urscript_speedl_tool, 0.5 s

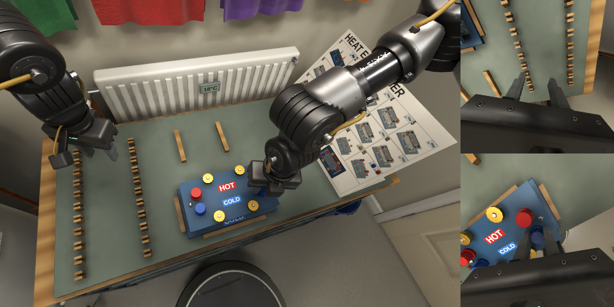R 148 532 190, 0 100 0, 100 0 -2, 25. L -249 483 245, 0 100 0, -99 0 11, 46. Base. Camera 638, 10 87 48, 99 -12 0

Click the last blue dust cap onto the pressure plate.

speedl(in_tool([0.001, 0.002, -0.030, 0.00, 0.00, 0.00]), a=5) # right
rq_move(255) # right
speedl(in_tool([0.000, 0.000, 0.000, 0.00, 0.00, 0.00]), a=5) # left
rq_move(149) # left
set_base([0.000, 0.000, 0.000])
